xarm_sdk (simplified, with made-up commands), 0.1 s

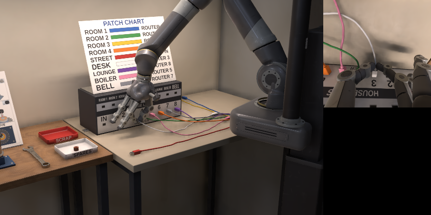R 587 160 52, 21 0 -98, 20 98 4, 0, tips 0 -17 175, 30 106 171, 0 5 177, -30 102 174. Base. Camera -510 1372 604, 60 -75 -29, -78 -62 0
arm.set_servo_cartesian([587.3, 160.1, 52.0, 177.6, 12.0, 167.7])
arm.set_gripper_position(0)
arm.move_thumb(0.0, -16.6, 174.9)
arm.move_index(30.3, 106.4, 171.4)
arm.move_middle(0.0, 5.4, 177.0)
arm.move_ring(-30.3, 102.4, 173.8)
base.move(0.0, 0.0, 0.0)

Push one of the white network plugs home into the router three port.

arm.set_servo_cartesian([586.5, 160.8, 53.9, 177.6, 11.9, 167.7])
arm.move_thumb(0.0, -10.6, 171.9)
arm.move_index(30.3, 116.4, 163.4)
arm.move_middle(0.0, -0.6, 172.0)
arm.move_ring(-30.3, 116.4, 163.8)
base.move(0.1, 0.0, 0.0)
